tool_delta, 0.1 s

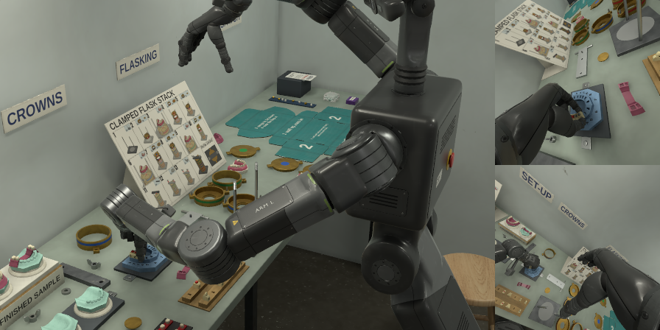R -94 434 1429, 0 100 0, -90 0 45, 96, tips 15 -12 123, 21 106 124, 4 106 125, -13 107 122, -28 104 102. L -259 900 1379, 0 100 0, -3 0 -100, 4, tips 15 -33 124, 16 -59 126, 7 -45 63, -10 -43 56, -22 -42 51. Base. Camera 944, 0 43 90, 100 0 0

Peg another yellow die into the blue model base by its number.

R500500500 L500500500500500500502t500502500i500500500m500501500r500501500l500500500 B500500500
